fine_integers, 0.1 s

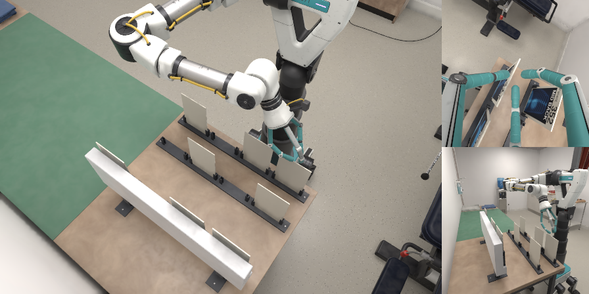R 311 153 222, 5 56 -83, 100 -8 0, 23, tips 0 -18 199, 15 9 199, -15 9 200. Base. Camera 849 221 1103, -43 -28 -86, -53 85 0
31125,15268,22177,-19656,-18116,-6114,2283,0,-1796,19941,1526,890,19928,-1537,902,19959,0,0,0

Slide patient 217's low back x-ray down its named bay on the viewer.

31011,15214,21114,-19655,-18128,-6090,2279,0,-1800,19938,1491,911,19924,-1550,901,19954,1,-11,1
